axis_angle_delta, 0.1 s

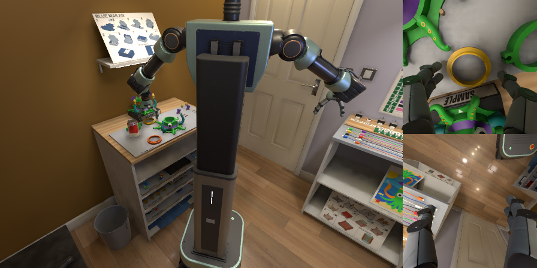R 424 -591 1078, 0 0 -100, 0 100 0, 126, tips 0 -75 146, 12 74 147, -12 74 147. L 360 593 908, 0 0 -100, -61 79 0, 102, tips 0 60 145, 12 -59 147, -12 -59 146. Base. Camera -841 -108 1625, 82 20 -54, 25 -97 1

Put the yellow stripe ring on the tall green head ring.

right rotation: 0.69 0.72 0.05 0.1
left position: 0.0 -0.1 -1.2; rotation: 0.87 -0.49 -0.10 0.1; thumb: 0.0 0.0 0.0; index: 0.0 0.0 0.0; middle: 0.0 0.0 0.1
base: 0.0 0.0 0.0
